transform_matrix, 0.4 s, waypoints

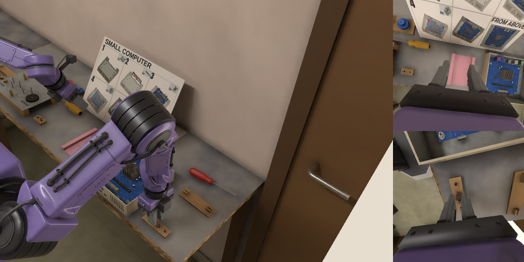R 420 -230 40, 0 0 -100, 100 -2 0, 18. L 493 217 184, 50 0 -87, 0 -100 0, 46. Base. Camera -56 -701 974, 60 45 -66, 65 -75 8
right matrix: 0.017 1.000 -0.003 0.420 1.000 -0.017 0.001 -0.230 0.001 -0.003 -1.000 0.040; gripper: 0.018
left matrix: 0.867 -0.001 0.499 0.493 0.000 -1.000 0.000 0.217 0.499 0.000 -0.867 0.184; gripper: 0.046
base: 0.000 0.000 0.000

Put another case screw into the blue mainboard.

right matrix: 0.017 1.000 0.003 0.420 1.000 -0.017 -0.005 -0.227 -0.005 0.003 -1.000 0.028
left matrix: 0.867 -0.001 0.499 0.494 0.000 -1.000 -0.001 0.218 0.499 0.000 -0.867 0.184
